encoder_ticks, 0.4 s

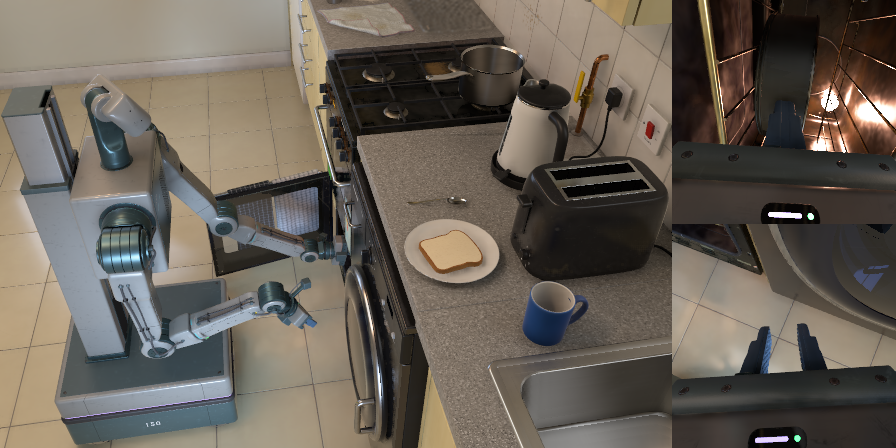R joints -2 -10 119 7 -86 -29, 508 -142 390, 49 26 -83, 45 -89 -1, 28. L joints 27 5 29 -7 26 100, 769 300 230, 99 -1 -14, 14 0 99, 0. Torso joints 331. Camera 393 -1428 1861, 12 75 -65, 99 -16 -1
2020,1934,3397,2122,1065,1722,28,2356,2102,2382,1969,2344,3187,0,331

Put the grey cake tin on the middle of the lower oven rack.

2020,1934,3397,2122,1065,1722,28,2266,2106,2520,1967,2296,3198,0,331
